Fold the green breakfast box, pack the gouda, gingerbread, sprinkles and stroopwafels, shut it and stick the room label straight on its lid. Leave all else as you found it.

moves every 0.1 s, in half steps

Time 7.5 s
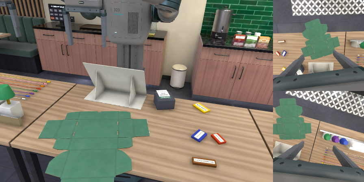C529 R349557475500600500401500511128e338482559 L453556442500600500401500510128e535509459

R484514512499506498500
R478520517499510498500
R470528523499512498500
R463536527497516497500e481532524
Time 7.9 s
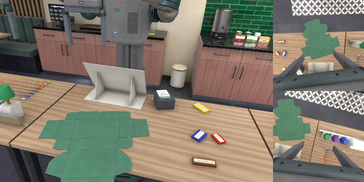C529 R345561477501600499401501516128e336485562 L453556442500600500401500510128e534509459

R458546531496518495500e478538530
R455558534496520495500
R455570536498522494500
R457582539499524493500
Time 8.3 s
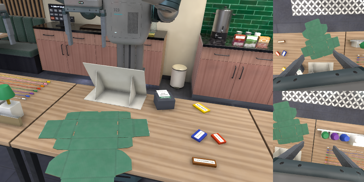C529 R337570481504600497404505526128e331493569 L453556442500600500401500510128e535509459

R460592540499524493500e472574535
R467604542499524490500e472584532
R476616542499524490500
R487628540500524487500
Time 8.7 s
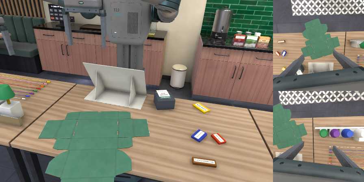C529 R331587488510599496409510539128e327506575 L453556442500600500401500510128e535509459

R502638536501522486500e479610521 L503498503
R518646530503520485500e482620516
R535648522504516486500e485628505
R550646515504512486500e490628495
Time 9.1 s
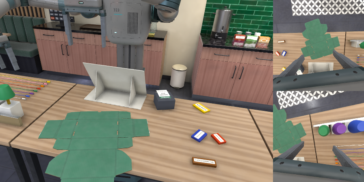C529 R332610492518598495415518550128e324523579 L453556442500600500401500510128e535509459

R563640506504508486500e495630488
R575632498502504487500e501626480
R586622489504500489500e507620468
R595614481502496490500e510608454
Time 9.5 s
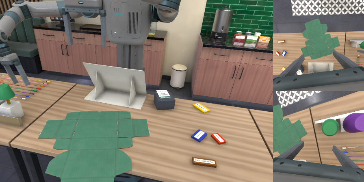C529 R343633492525597497419523553128e323542577 L453556442500600500401500510128e535509459

R603606475503494492500e514598443
R609598470502490493500e518588435
R613588466502488493500e521580426
R618580462502484496500e524572418
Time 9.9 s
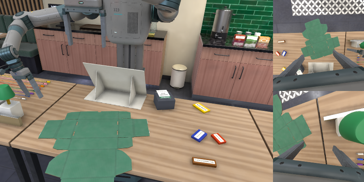C529 R360650487530595500417526550128e326557567 L453556442500600500401500510128e535509459

R618572459500482497500e528564410
R618562459500480500500e530554406
R614554457498478501500e533544403
R609544458498476504500e536534400
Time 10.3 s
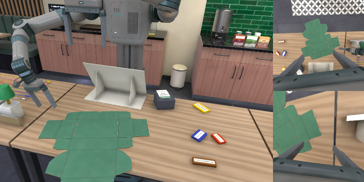C529 R379662480531595504413526541128e330566553 L453556442500600500401500510128e534509459

R602538459497476505500e537520396
R595530460497476508500e539512398
R586524462495474510500e540504399
R576518463495474512500e541498404
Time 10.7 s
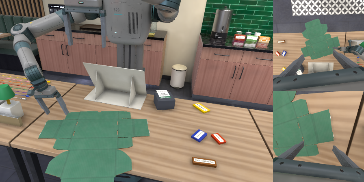C529 R395668474526596506407523528128e336569536 L453556442500600500401500510128e534509459

R565514465493474514500e541490407
R555510466493476514500e539484413
R543506468492478515500e539478416
R536502469492480515500e538474422 L503498503
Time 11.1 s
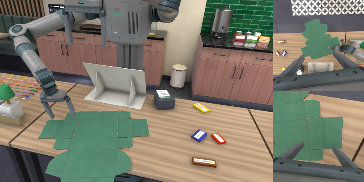C529 R404670468518598506402517513128e342567522 L453556442500600500401500510128e534509459

R528500471493480517500e538470428
R522498473495482515500e536470435
R516496476493484514500e534472442
R510494478495486512500e529474451
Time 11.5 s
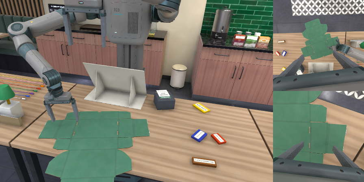C529 R408671463509600504400509502128e348562511 L453556442500600500401500510128e534509459

R506492479495486512500e527472455
R503492482495488510500e524478463
R503494485495490510500e521480469
R501494489e517484474
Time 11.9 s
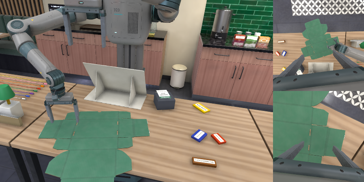C529 R408670459503600501400503495128e351558506 L453556442500600500401500510128e534509459

R502494493497496505500
hold
hold
R501498502
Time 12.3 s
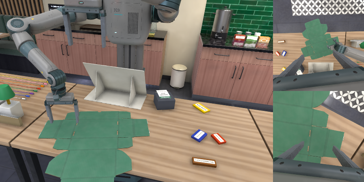C529 R408669458500600500400500493128e352556504 L453556442500600500401500510128e534509459

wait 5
R503496503
R504494505
hold
hold
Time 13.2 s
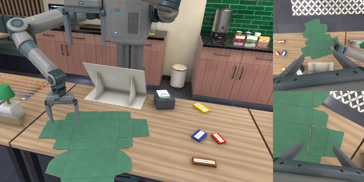C529 R409669458500600500400500493128e352556504 L453556442500600500401500510128e534509459

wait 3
L501502507501498502500
L500508513504496502500
L497514521507494502500
L495520528510490502500e497514497
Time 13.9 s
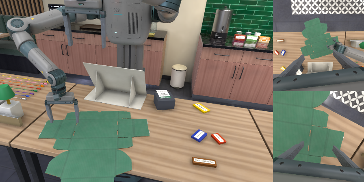C529 R409669458500600500400500493128e352556504 L453558443500600502400499509128e534510458

L490526538513486502500e496510498
L490534546515482503500e497514497
L487538556521478503500e499522496
L484542564525474505500e499532493
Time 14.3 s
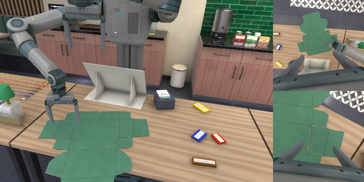C529 R409669458500600500400500493128e352556504 L451563450498599510400498499128e534512458

L478542569529470506500e502532493
L475542575535464507500e506538492
L469536580539458509500e509538492
L463530585545450509500e515538493
